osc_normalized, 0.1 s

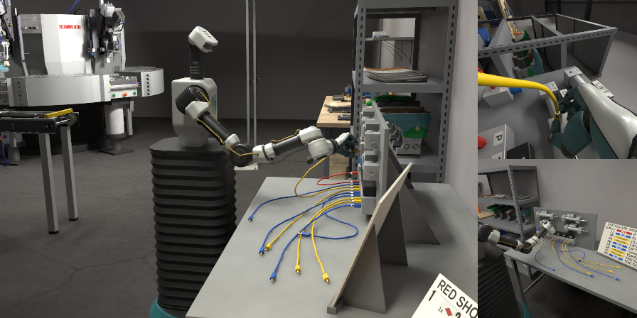R 718 -134 203, 79 38 -48, 0 78 62, 3, tips 18 34 106, 19 58 108, 7 45 62, -11 43 55, -22 42 51. Base. Camera 667 -2248 651, -20 95 -22, 98 20 -1

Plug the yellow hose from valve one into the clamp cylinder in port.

[0.000, 0.000, 0.000, 0.000, 0.000, 0.000, 1.00, -0.001, -0.007, 0.003, -0.003, 0.009, 0.006, 0.000, 0.000, 0.000, 0.000, 0.000, 0.000, 0.000, 0.000, 0.000, 0.000, 0.000, 0.000]
